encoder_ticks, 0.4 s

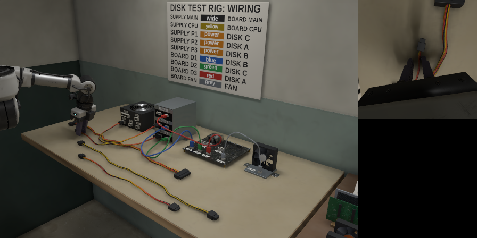R joints -84 96 102 103 -82 -86 47, 637 328 15, -9 24 -97, 92 38 1, 22. Torso joints 653. Base. Camera 29 -907 549, 66 67 -34, 71 -70 0
1098,3141,3214,3221,1118,1067,2586,22,653,0,0,2048

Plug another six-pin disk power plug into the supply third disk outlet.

1098,3177,3182,3236,1099,1030,2597,25,653,0,0,2048
